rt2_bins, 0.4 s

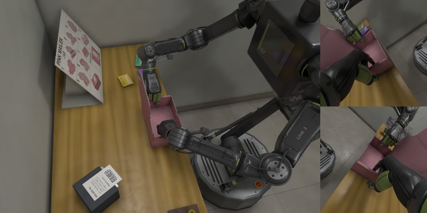R 502 -120 810, -1 7 -100, -2 100 7, 22, tips 15 21 124, 15 73 125, 6 43 74, -10 40 66, -21 39 60. L 488 94 809, -1 -7 -100, -1 100 -7, 20, tips 16 -23 125, 16 -71 125, 6 -44 67, -10 -42 59, -22 -41 53. Base. Camera 688 620 1680, -17 -62 -77, -97 23 4

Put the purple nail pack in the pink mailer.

0 128 128 137 125 128 128 196 128 128 128 128 128 128 128 128 128 128 128 128 128 128 128 128 128 137 131 127 128 198 128 127 128 128 128 128 128 129 132 128 128 130 128 128 130 128 128 128
